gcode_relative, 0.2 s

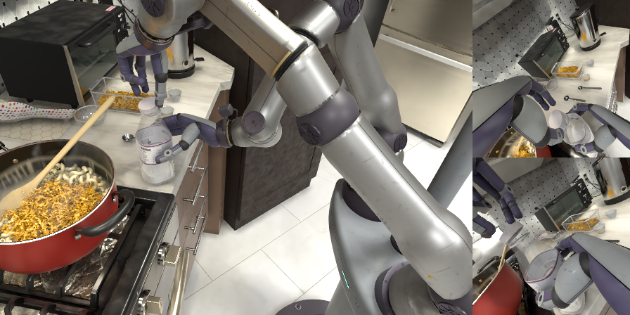R 591 -100 88, 82 46 -35, 49 -87 1, 70, tips 17 9 137, 27 96 138, 5 95 138, -16 94 133. L 589 -101 224, 0 0 -100, -69 72 0, 48, tips 16 -19 137, 25 -83 138, 6 -83 138, -11 -30 88. Camera 432 522 579, -3 -77 -64, -100 0 6

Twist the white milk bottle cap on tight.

T1 G91 G1 X0.0 Y0.1 Z0.0 A0.0 B0.0 C0.0 S67.8
T2 G91 G1 X0.0 Y0.1 Z0.0 A0.0 B0.0 C0.0 S47.5
